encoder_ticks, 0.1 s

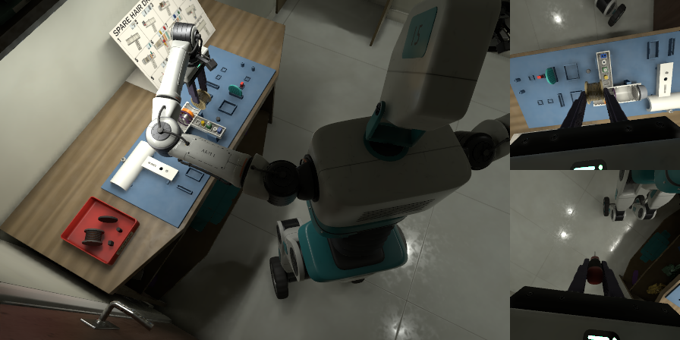R joints 126 75 -92 115 -66 115 -124, 331 -359 290, 0 0 -100, 20 98 1, 29. L joints 93 59 -81 80 -90 101 -107, 508 410 165, 1 -1 -100, -79 61 -1, 41. Torso joints 330. Base. Camera -255 363 1091, 43 -8 -90, -19 -98 0
3487,2907,1002,3358,1298,3360,643,29,3105,2725,1121,2961,1023,3193,832,41,330,0,0,2048

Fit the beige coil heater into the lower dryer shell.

3488,2907,1002,3358,1298,3360,643,0,3103,2799,1128,2957,1016,3203,753,31,330,0,0,2048
